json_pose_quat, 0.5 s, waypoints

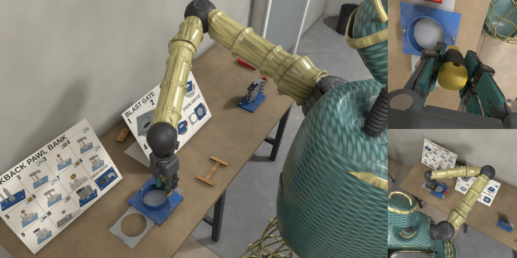R 541 -66 1086, 0 0 -100, -81 58 0, 31. Base. Camera 377 542 2028, 8 -67 -74, -99 -12 0
{"arm": {"position": [0.541, -0.066, 1.086], "rotation": [0.000, 0.457, -0.889, 0.001], "gripper": 0.031}, "base": [0.000, 0.000, 0.000]}

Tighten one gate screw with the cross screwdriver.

{"arm": {"position": [0.540, -0.069, 1.083], "rotation": [0.000, -0.039, -0.999, 0.000], "gripper": 0.010}}
